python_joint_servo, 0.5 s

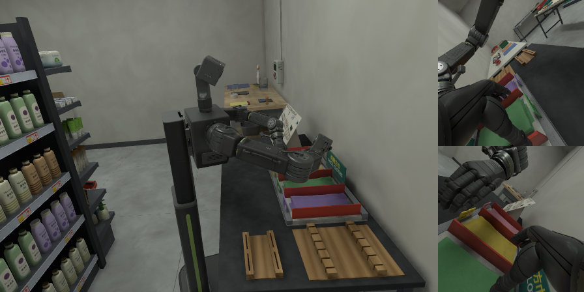R joints 71 47 -79 95 104 -45 -38, 541 -97 159, 7 20 -98, 30 93 21, 81, tips 12 -10 103, 18 89 104, 3 89 105, -11 88 103, -23 86 87. L joints 75 38 -87 110 105 -51 -42, 405 -3 152, -3 -14 -99, 21 97 -14, 81, tips 13 10 104, 18 -89 104, 3 -89 106, -10 -87 103, -23 -85 88. Torso joints 745. Base. Camera -148 -1219 782, 18 91 -37, 97 -23 -10
right.servo_j([1.238, 0.828, -1.380, 1.657, 1.823, -0.783, -0.660])
right.gripper.move(0.081)
right.move_thumb(0.012, -0.010, 0.103)
right.move_index(0.018, 0.089, 0.104)
right.move_middle(0.003, 0.089, 0.105)
right.move_ring(-0.011, 0.088, 0.103)
right.move_little(-0.023, 0.086, 0.087)
left.servo_j([1.307, 0.672, -1.526, 1.914, 1.828, -0.882, -0.734])
left.gripper.move(0.081)
left.move_thumb(0.013, 0.010, 0.104)
left.move_index(0.018, -0.089, 0.104)
left.move_middle(0.003, -0.089, 0.106)
left.move_ring(-0.010, -0.087, 0.103)
left.move_little(-0.023, -0.085, 0.088)
torso.move(0.745)
base.move(0.000, 0.000, 0.000)

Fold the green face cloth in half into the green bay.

right.servo_j([1.330, 1.042, -1.451, 2.056, 1.578, -0.843, -0.233])
right.move_thumb(0.013, -0.010, 0.104)
right.move_middle(0.003, 0.090, 0.105)
right.move_ring(-0.011, 0.090, 0.103)
right.move_little(-0.023, 0.087, 0.086)
left.servo_j([1.397, 0.824, -1.556, 2.174, 1.691, -0.902, -0.450])
left.move_index(0.018, -0.089, 0.105)
left.move_middle(0.003, -0.090, 0.105)
left.move_ring(-0.010, -0.090, 0.102)
left.move_little(-0.024, -0.088, 0.086)
